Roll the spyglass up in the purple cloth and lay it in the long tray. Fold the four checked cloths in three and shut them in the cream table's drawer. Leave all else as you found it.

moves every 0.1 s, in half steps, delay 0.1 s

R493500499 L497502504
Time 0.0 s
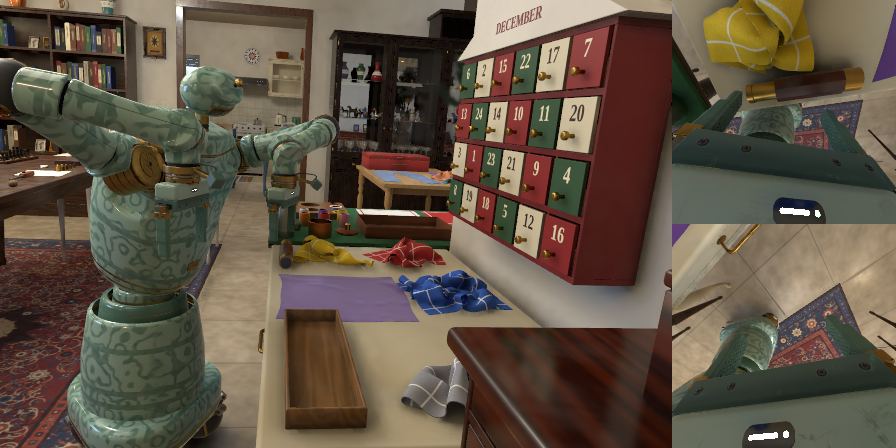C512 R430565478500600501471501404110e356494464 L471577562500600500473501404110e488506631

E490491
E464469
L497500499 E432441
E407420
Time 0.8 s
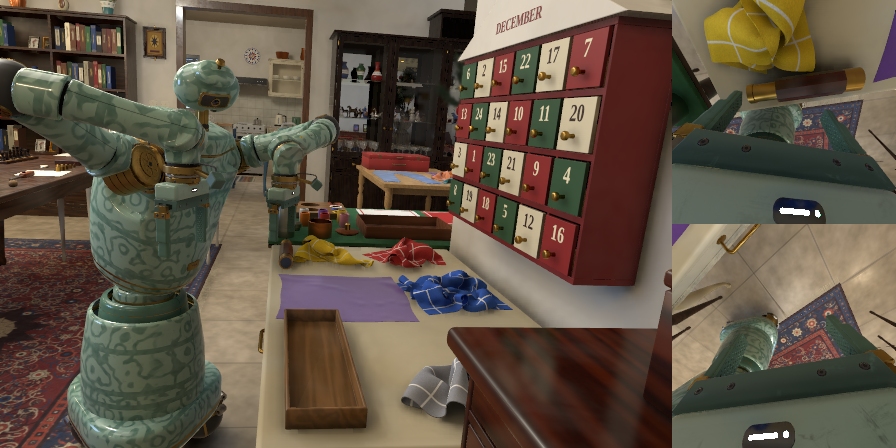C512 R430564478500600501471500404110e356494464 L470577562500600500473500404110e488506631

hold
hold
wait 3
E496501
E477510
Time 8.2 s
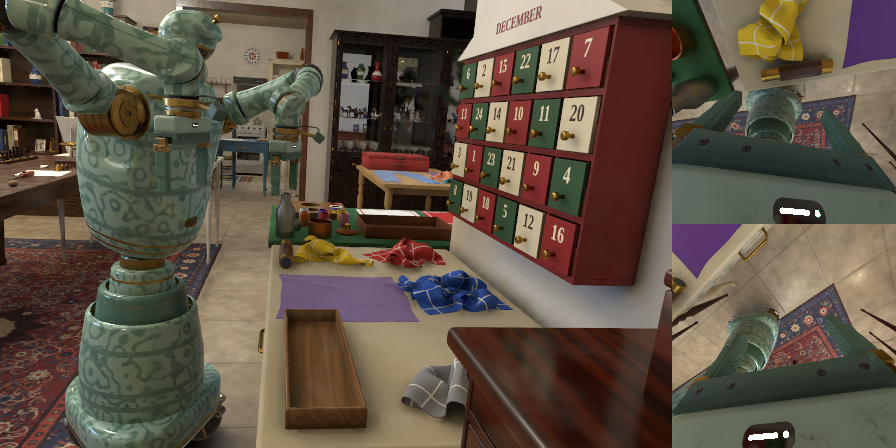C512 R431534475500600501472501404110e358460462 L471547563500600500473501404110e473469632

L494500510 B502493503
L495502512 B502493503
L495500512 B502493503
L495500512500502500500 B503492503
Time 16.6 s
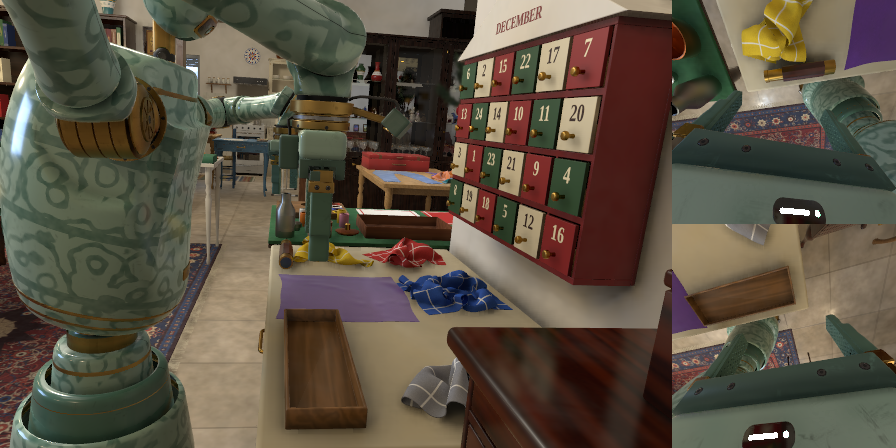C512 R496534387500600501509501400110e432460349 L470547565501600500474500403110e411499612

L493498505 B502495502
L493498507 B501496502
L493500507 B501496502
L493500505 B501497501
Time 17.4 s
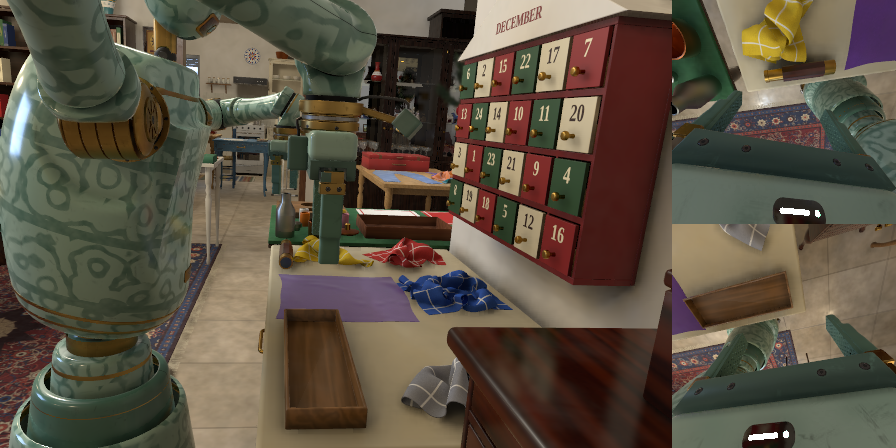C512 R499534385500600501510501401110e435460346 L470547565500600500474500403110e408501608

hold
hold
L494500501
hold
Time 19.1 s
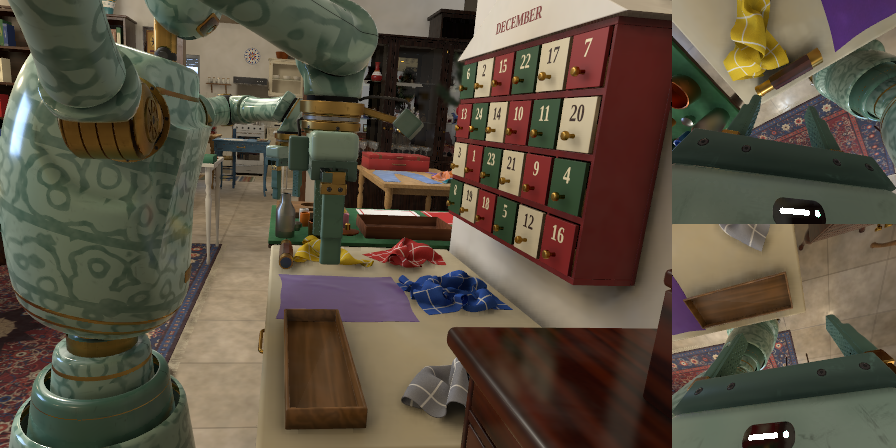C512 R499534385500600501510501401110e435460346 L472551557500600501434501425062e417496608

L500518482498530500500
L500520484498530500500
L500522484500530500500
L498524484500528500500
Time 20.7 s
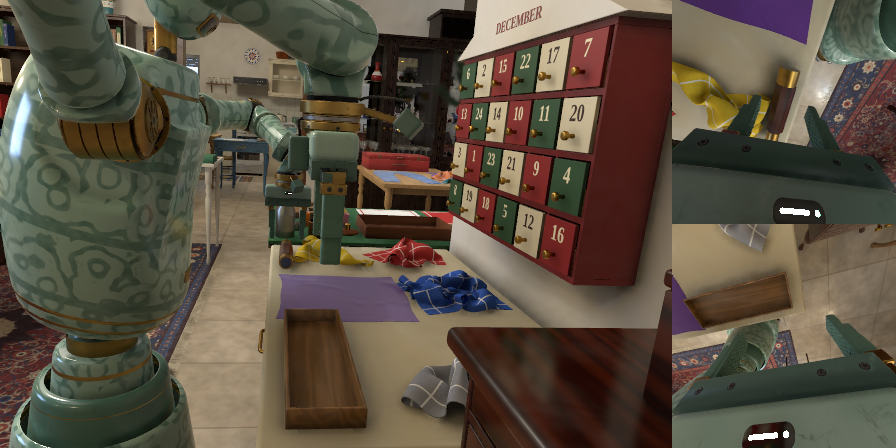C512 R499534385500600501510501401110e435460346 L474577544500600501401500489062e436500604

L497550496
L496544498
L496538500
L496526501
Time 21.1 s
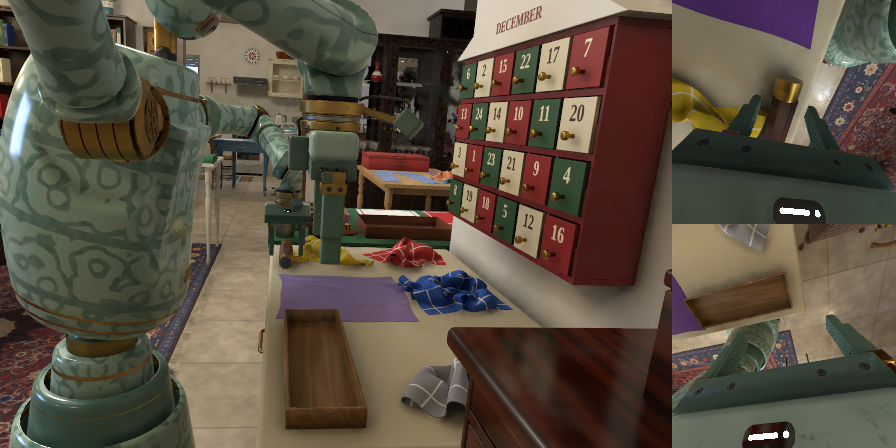C512 R499534385500600501510501401110e435460346 L474586544500600500401500489062e438505603

L498516500
L498508500
hold
hold
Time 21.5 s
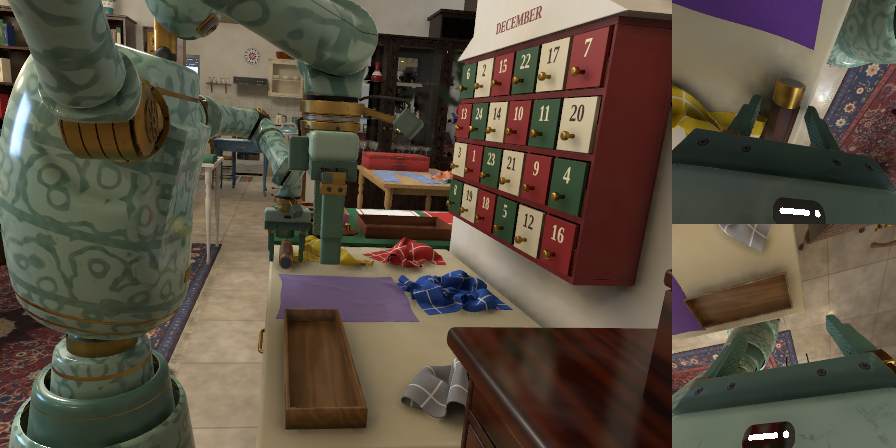C512 R499534385500600501510501401110e435460346 L474588544500600500401500489062e438506603

hold
hold
L496502500
L494502499
L492502499
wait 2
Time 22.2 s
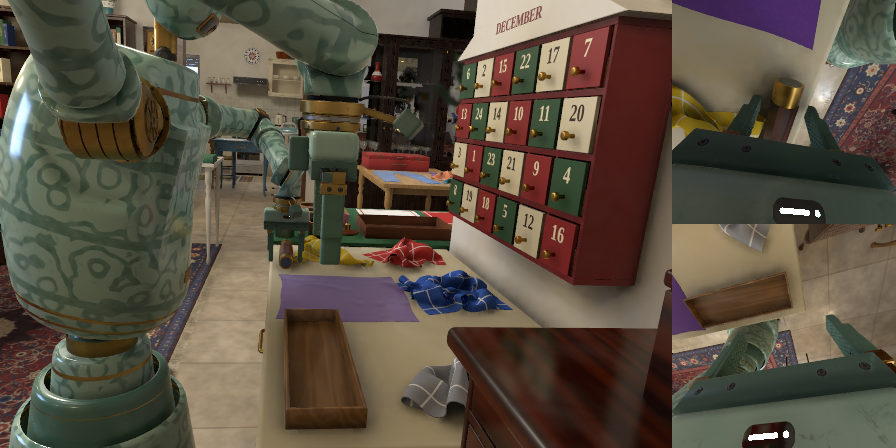C512 R499534385500600501510501401110e435460346 L474588544500600500401500489062e438506603

hold
L498502500500500500460
L496502500500500500460
L496502500500500500460
L496502500502500500490
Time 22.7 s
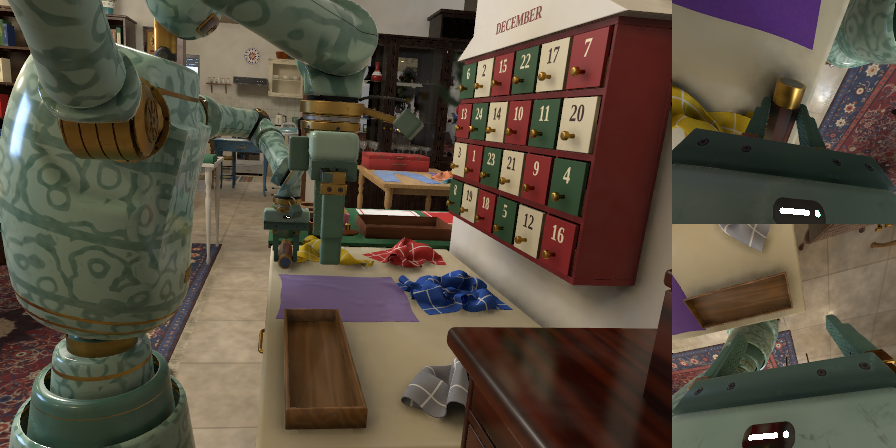C512 R499534385500600501510501401110e435460346 L474588544500600500401500489036e438506603

L496502500502500500490e525494491
L496502500500500500490
hold
hold
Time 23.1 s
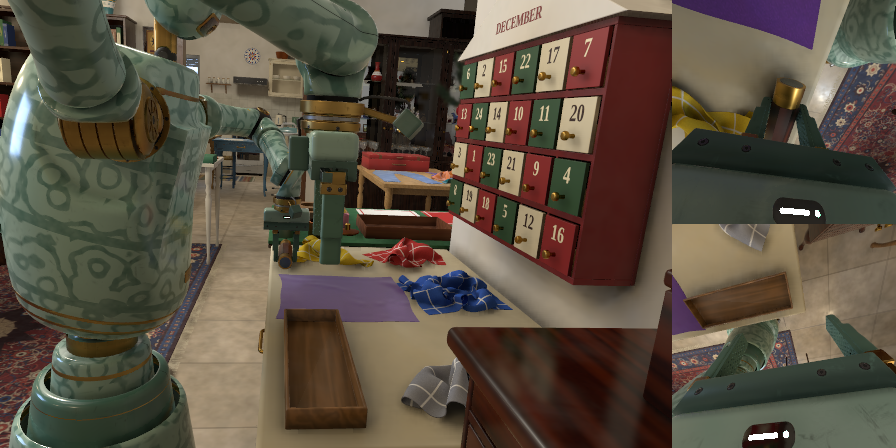C512 R499534385500600501510501401110e435460346 L474588544500600500401500489036e439505602

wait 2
R492502499500504500460 L496496501
R492506503500510500460 L496488500
R491510511500518500460 L498474498
R488516517500524500465 L498464498
R488520519500528500500 L497464496
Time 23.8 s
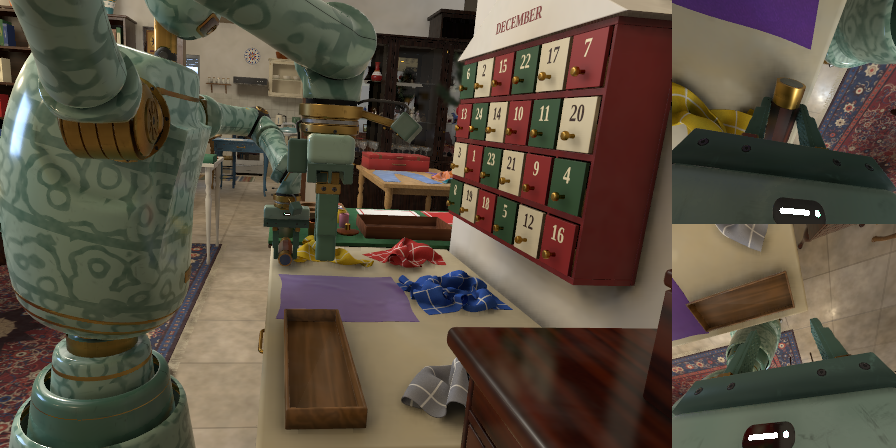C512 R499536386500600501503501400070e436460346 L474586544500600500401500488036e438504603

R487520521498530498500 L497472494
R487522523500532498500 L499480488
R487522525500530500500 L502486482
R487524527502530500500 L509490475
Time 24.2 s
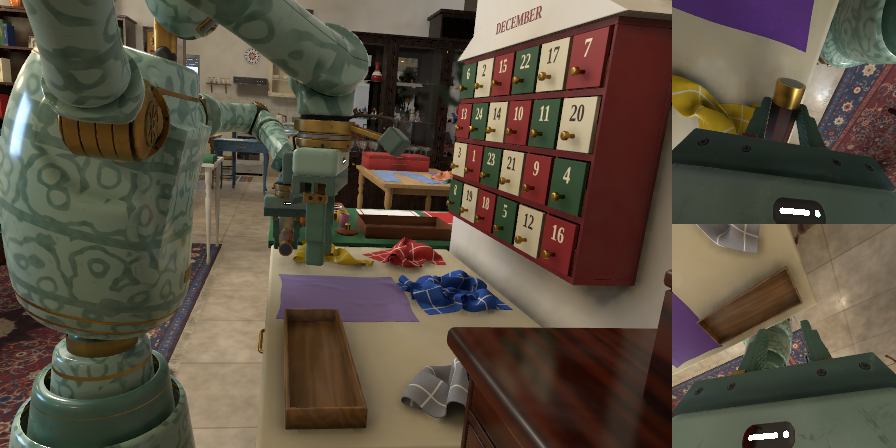C512 R497541392500600500479500402045e441459347 L474579542500600500401500488036e439501602

R486524529502530500500 L514492467
R486526529502532500500 L519494460
R487526527500532500500 L522494454
R486526529500530498500 L524494451
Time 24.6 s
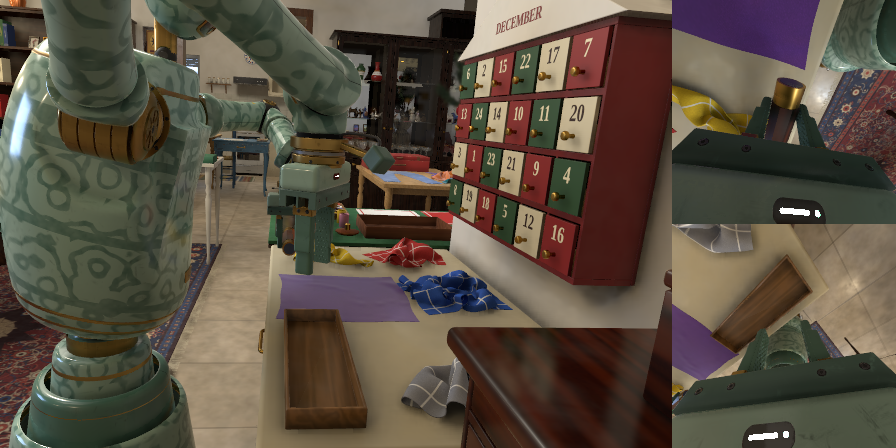C512 R495546399500600500458500409045e447459350 L478577534500600500401500488036e450499597

R486526529502530498500 L527494447
R486526529502530500500 L529496445
R486526529502532500500 L529496443
R486524529500532500500 L527498443
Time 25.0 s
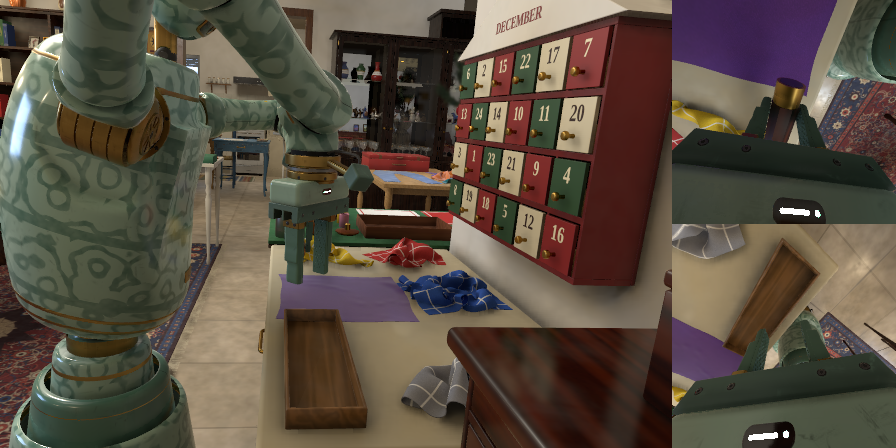C512 R493552405500600500439500421045e455458354 L485576523500600500401500488036e463497587

R487522527500530500500 L527498443
R489520527502530498500 L527500441
R489522527502530498500 L530502437
R489520527502530500500e553522525 L533506428
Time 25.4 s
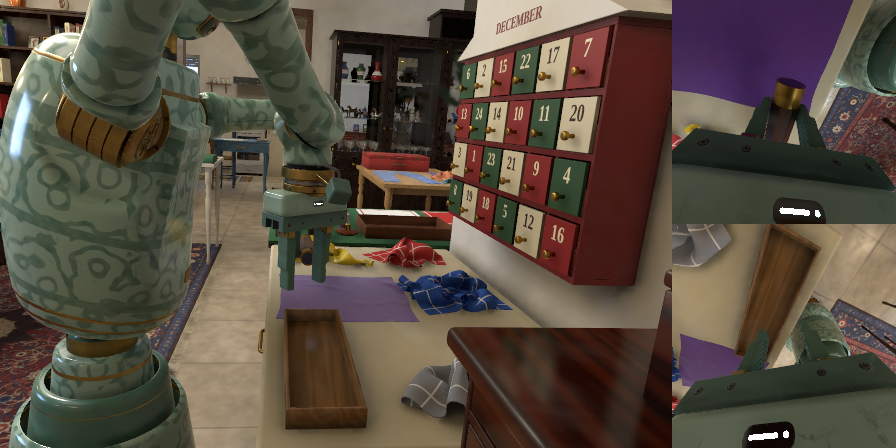C512 R492556411500600500425500434045e460458357 L490576512500600500401500489036e471496578

R489520527502530500500e552532519 L536510422
R489520525502532500500e550530520 L536514420
R489518523500532500500e548530520 L536516424
R489516523500532500500e544534516 L530516435
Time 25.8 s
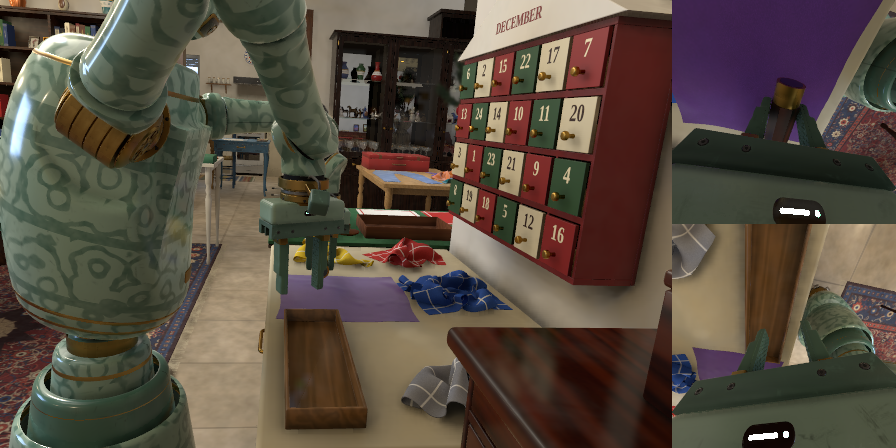C512 R490560417500600500411500455045e468462360 L499579495500600500401500489036e482498559

R489516521502530500500e540532517 L521518448
R490514519502528500500 L512520467
R490510517500524500500 L504522482
R490508515500522500500e530518520 L499524494
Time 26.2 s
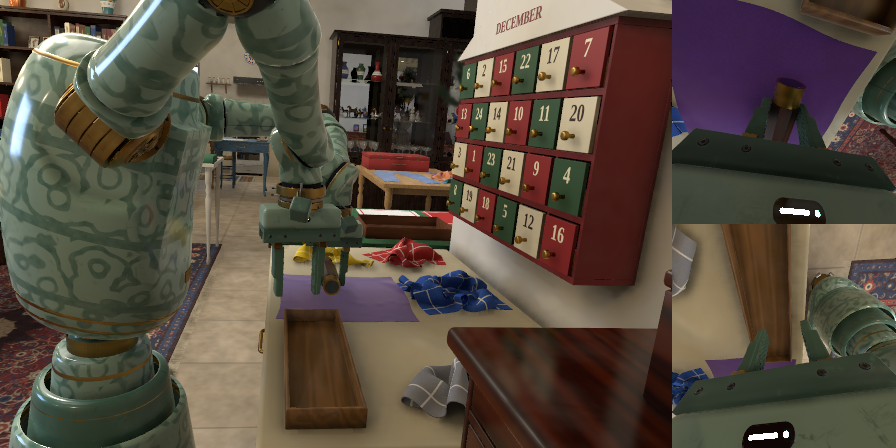C512 R489563421500600500403500476045e473466363 L503583485500600500401500489036e485502550

R491506511500518498500e525524511 L498524498
R491506507500514500500e522524503 L498520500
R494504503500510500500e518520502 L496512500
Re515516506 L496506500
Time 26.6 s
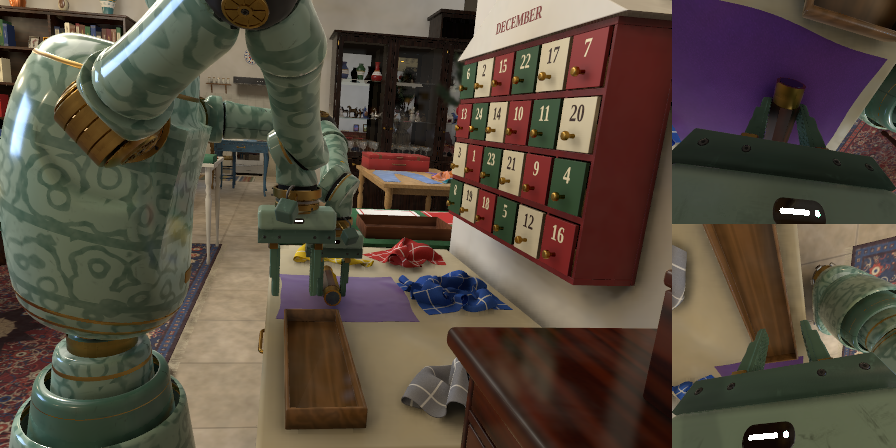C512 R488564423500600500401500487045e475469362 L504587484500600500401500489036e485505550

hold
hold
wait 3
R494502499 L496498500502500500500
R492502499
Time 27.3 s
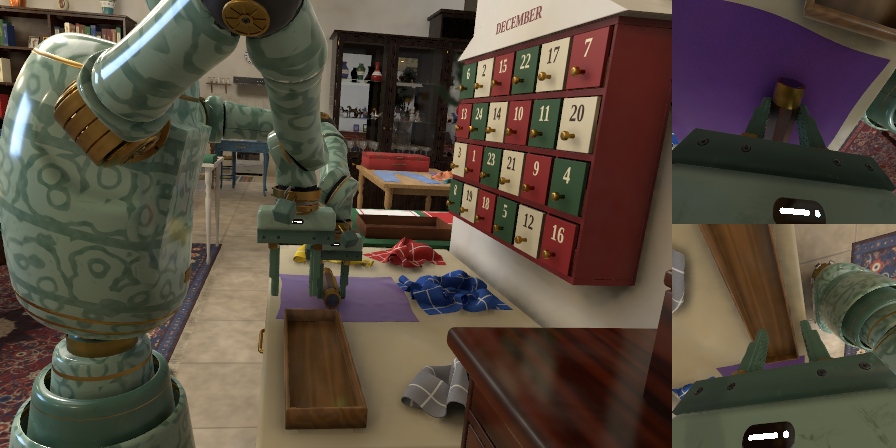C512 R488564423500600500401500489045e475469362 L504588484500600500401500489036e485505549

hold
hold
hold
L498502502500500500516
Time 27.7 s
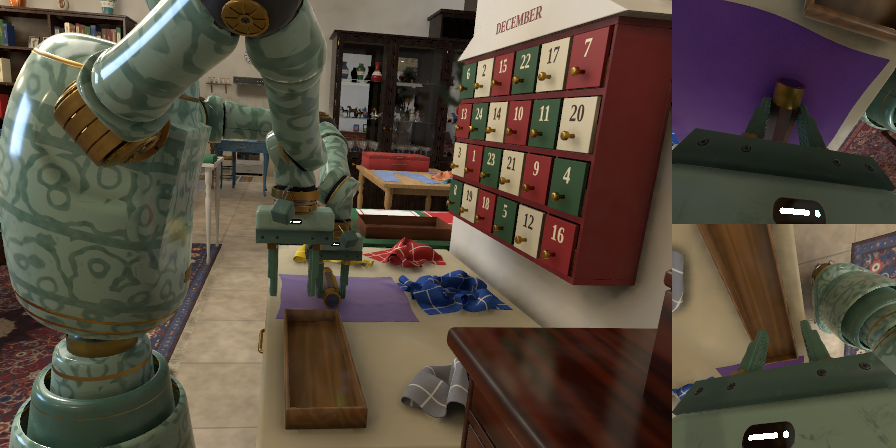C512 R487564423500600500401500488045e475469362 L504588484500600500401500489036e485505549

hold
L496500500
L496500500
hold
hold
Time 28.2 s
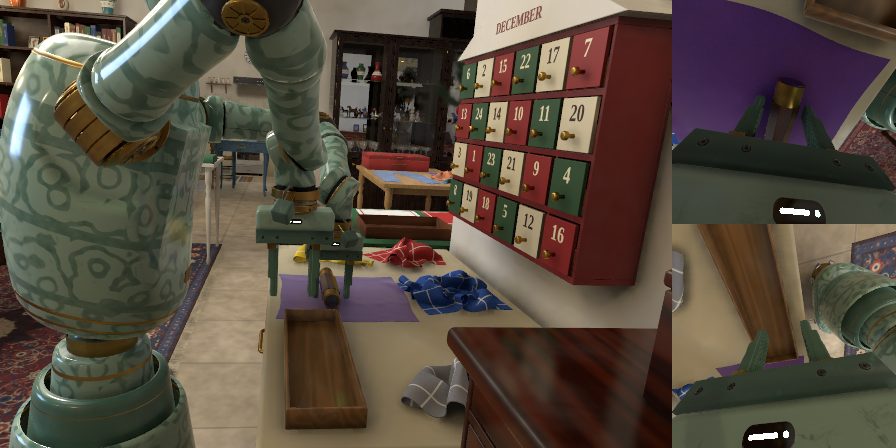C512 R487564423500600500401500489045e475469362 L504588484500600500401500489052e485505549

R496502501 L496492500
R498502502 L498480500
R498504504 L498462500
R497506508 L498452500
R496508514 L498456500
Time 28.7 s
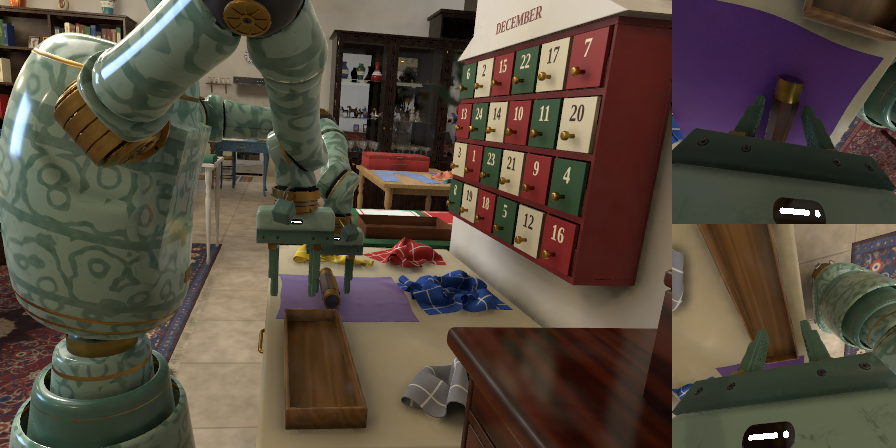C512 R487565424500600500401500489045e476469363 L504582484500600500401500489052e485501550

R496510520 L496468503
R493514527e536524531 L484480516
R489518539e544534534 L470488535
R488522551e550534549 L453494553
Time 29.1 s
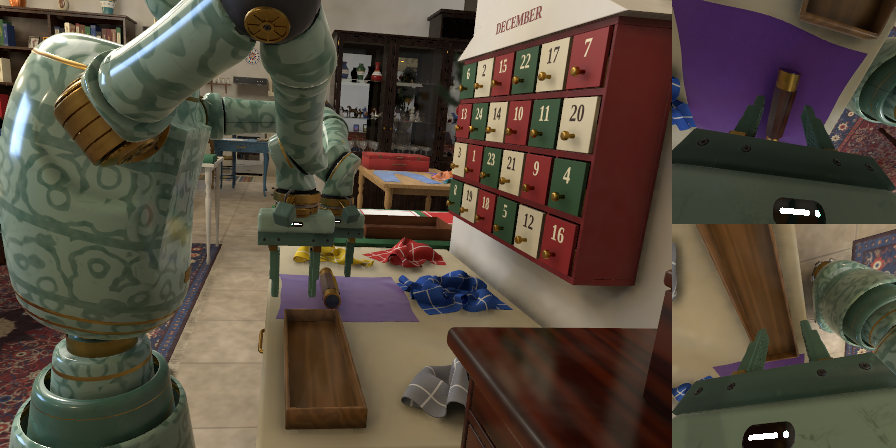C512 R487567429500600500401500489045e482472368 L502576487500600500401500489052e484497555

R486524561e552532565 L444496564e474498563
R488526565e551552559 L441498567e470500565
R486526563e548594536 L446500562e468504561
R487526553e538620517 L453504551
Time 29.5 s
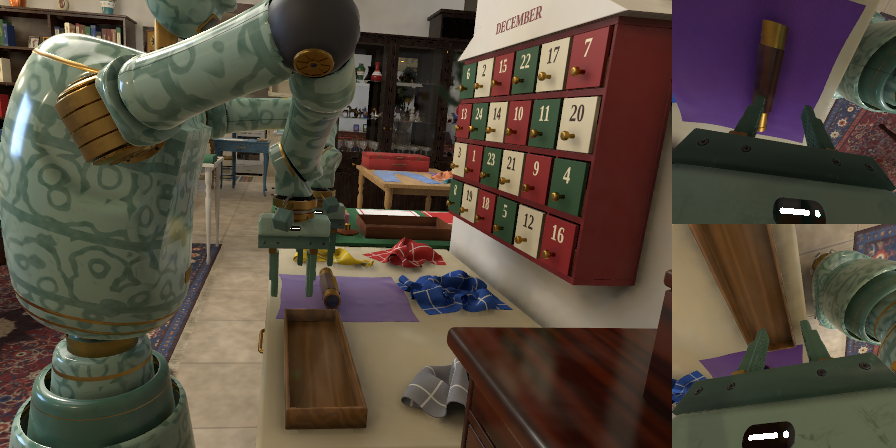C512 R485571441500600500401500488045e492482379 L492575500501600499401500488052e477494568

R492518531502502500500e519588506 L463506540
R495508511e506538501 L477504523
Re500512498 L487502508
hold
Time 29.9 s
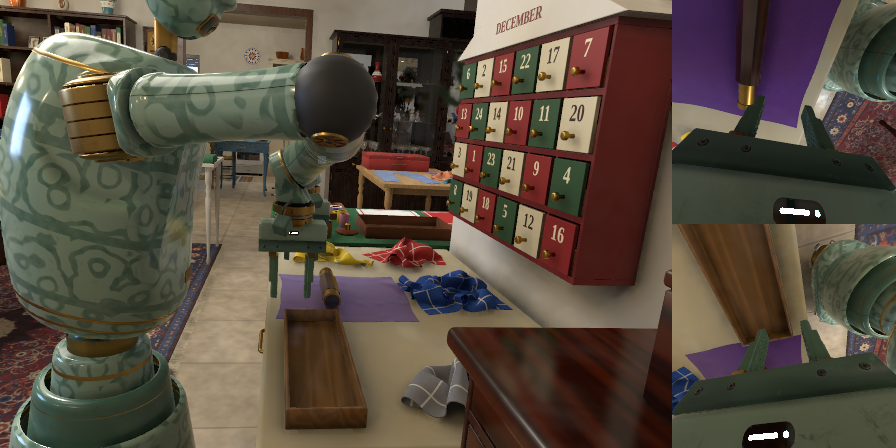C512 R484574447500600500401500489045e494493380 L486575507500600500401500488052e474494574

hold
R499494496 L494506503
R499482492e495482493 L491508507
R502466484e488462486 L484512514
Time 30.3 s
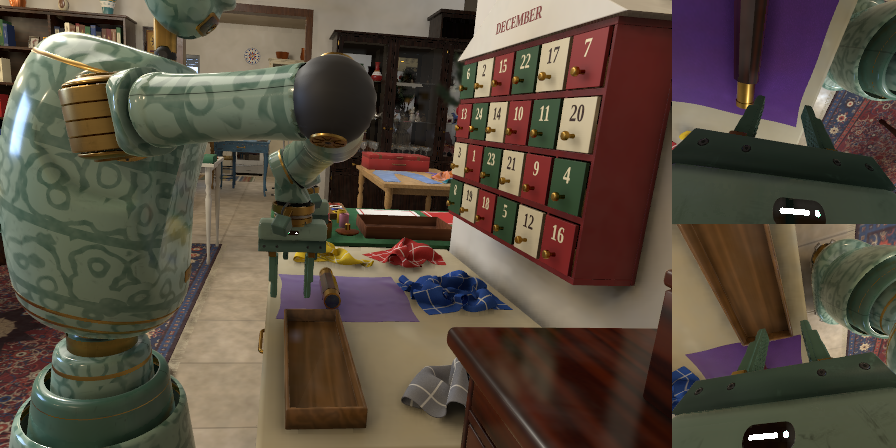C512 R485573447500600501401500489045e494490379 L485576508500600500401500489052e473495574

R507452477e479460473 L479516520
R507444473e474464465 L479518524
R508442471e474474467 L477520523
R510444471498500500500 L477520525500502500500
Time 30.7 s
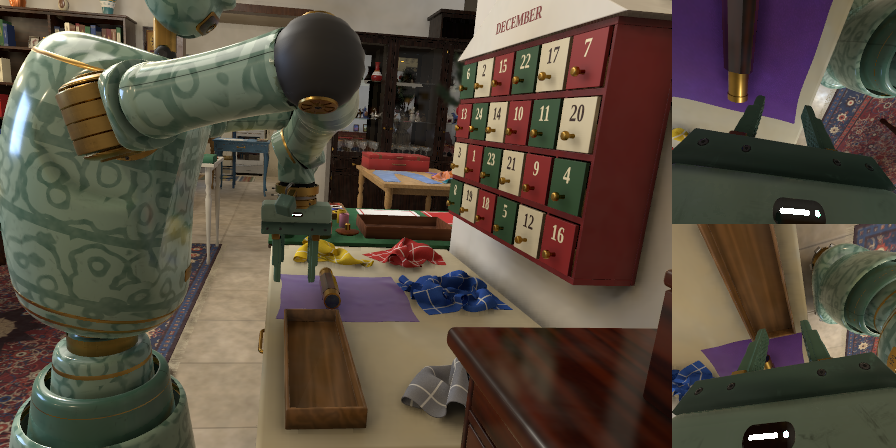C512 R486563441500600501401500489045e487481371 L482579512500600500401500489052e470498579

R509448475 L479518524
R502458480 L482514516
R499474488 L487510510
R499490494 L493506505
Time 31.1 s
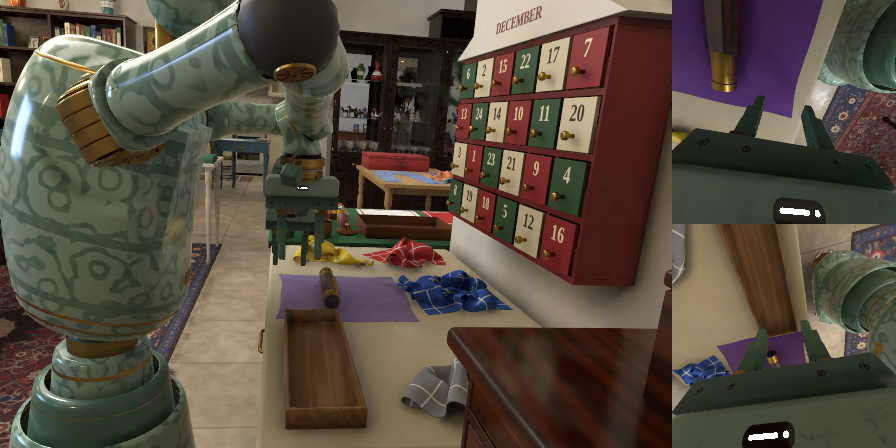C512 R488552437500600500401500489045e482477366 L478582516500600500401500490052e467500583

hold
hold
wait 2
R496500500
R495500495502504502500
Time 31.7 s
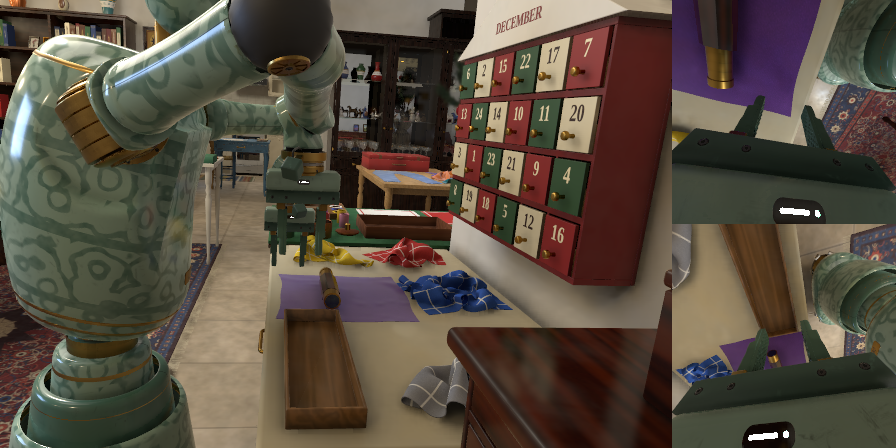C512 R489552436500600500401500489045e482476366 L478583517500600500401500489052e467500583

R493498491503508504500e497500494
R491498489505512509500e491492489
R489494489509516509500e485488490
R488492486511520511500e480492481
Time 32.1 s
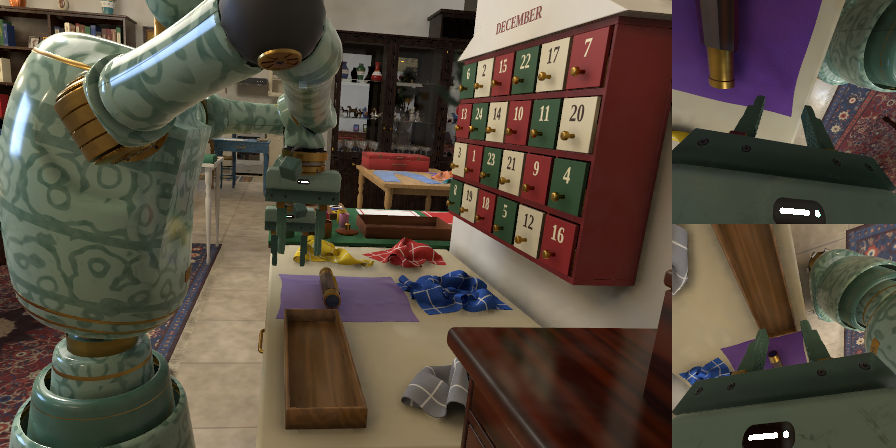C512 R488551434497600502400497494045e479475363 L478582517500600500401500490052e467500583

R490488487515524512500e474490479
R487486490518528514500e471488476
R489482495522534515500e468488478
R492476499528538516500e463492473
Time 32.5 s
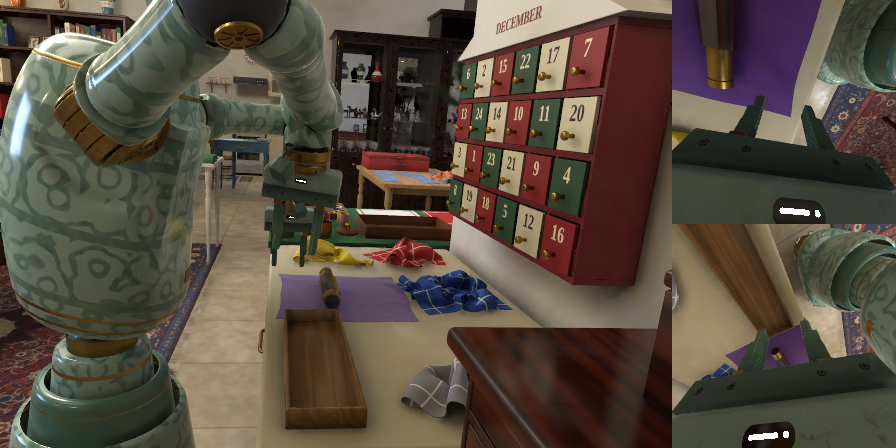C512 R486548432488598516402486513045e468471355 L478583517500600500401500489052e467500583

R498468504534544516500e458496469
R503460510540548517500e458504469
R512452516546552516500e456508468
R522444515553556515500e453514470
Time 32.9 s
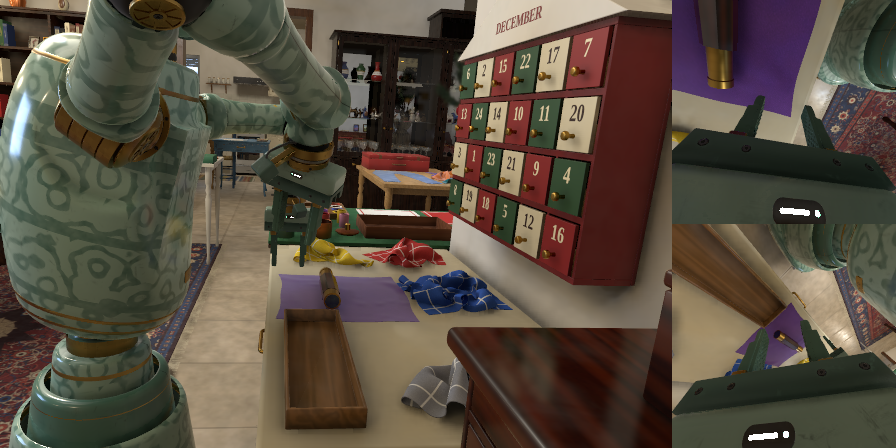C512 R487541434488588546413468538045e454472345 L478583517500600500401500489052e467500583

R533434512558560517500e453522470
R544426505562562518500e455532470
R553420496564564518500e461536475
R560418485566566520500e468540480
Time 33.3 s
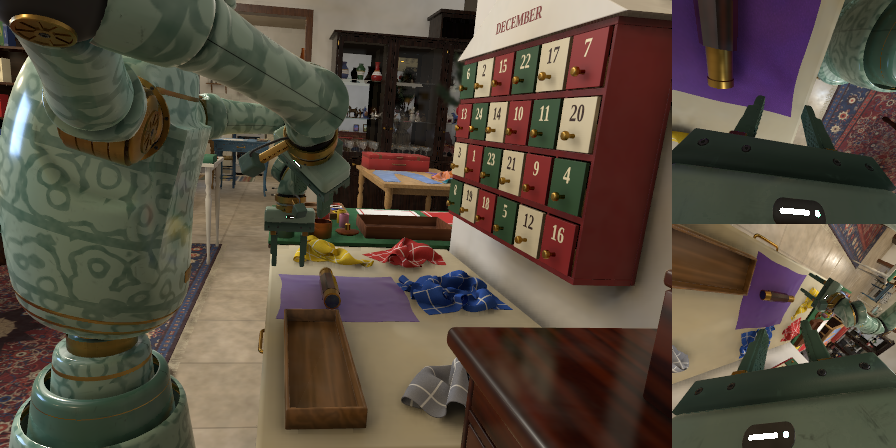C512 R496526437507559580439439550045e440480337 L478583517500600500401500489052e467500583

R566424474569566525500e478548483
R569436462569564531500e490564485
R568454454566560536500e500574486
R562476455563556544500
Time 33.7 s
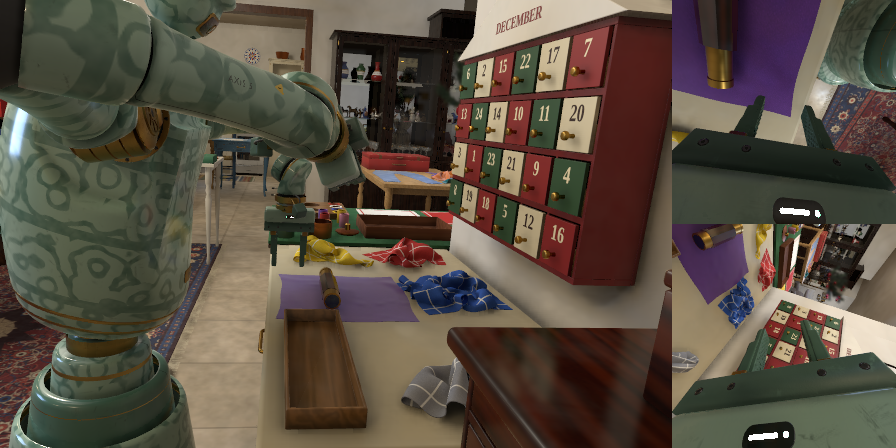C512 R512511433540521589476409532045e434490333 L478583517500600500401500489052e467500583

R553504462556552551500
R545526475550544555500
R535546496549536557500
R521570523543528562500
